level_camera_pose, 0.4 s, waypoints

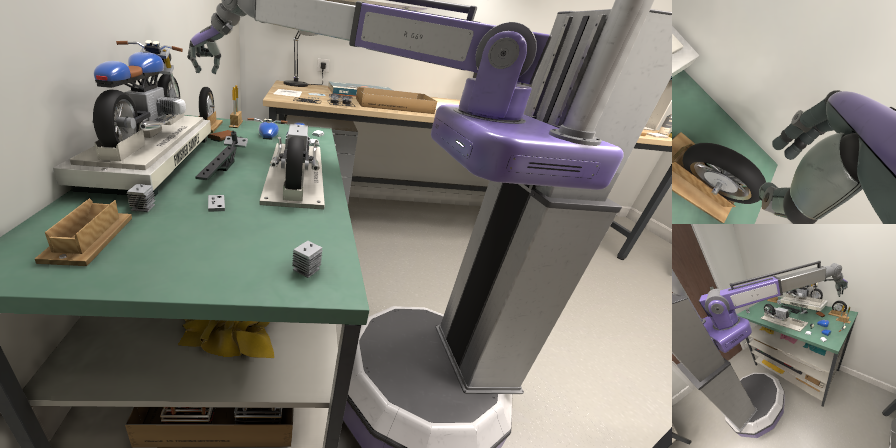R -411 148 1240, -1 96 26, -100 0 -6, 34, tips 15 23 122, 24 72 123, 6 72 123, -9 31 78, -19 32 71. Base. Camera 1201, 5 48 88, 99 -11 0
R397537560499596526400500494034t500500500i500500500m500500500r500500500l500500500 B500500500

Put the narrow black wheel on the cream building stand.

R395552559498596526400500494034t500501500m500499500r500500499l501500500
